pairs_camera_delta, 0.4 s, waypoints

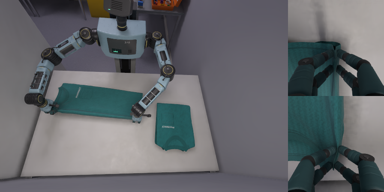R -652 96 1012, -8 36 93, -10 92 -37, 1, tips 18 -6 130, 19 11 131, -19 2 130, -19 -14 130. L -53 165 1040, -8 36 93, -9 93 -37, 1, tips 19 7 131, 19 -10 132, -19 -11 132, -19 6 132. Base. Camera 1056, 9 -43 -90

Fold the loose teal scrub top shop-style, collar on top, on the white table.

R: position x=-5 y=+32 z=+7 rotation rx=-0.2 ry=-0.2 rz=+0.1 grip=-1 thumb thumb_x=+0 thumb_y=+28 thumb_z=-18 index index_x=+0 index_y=-40 index_z=-30 middle middle_x=+0 middle_y=-35 middle_z=-31 ring ring_x=+0 ring_y=+36 ring_z=-24 | L: position x=-4 y=+31 z=+8 rotation rx=-0.4 ry=+0.0 rz=+0.0 grip=-1 thumb thumb_x=+0 thumb_y=-28 thumb_z=-20 index index_x=+0 index_y=+41 index_z=-33 middle middle_x=+0 middle_y=+43 middle_z=-34 ring ring_x=+0 ring_y=-41 ring_z=-34 | base forward=+0 left=+0 turn_left=+0.0
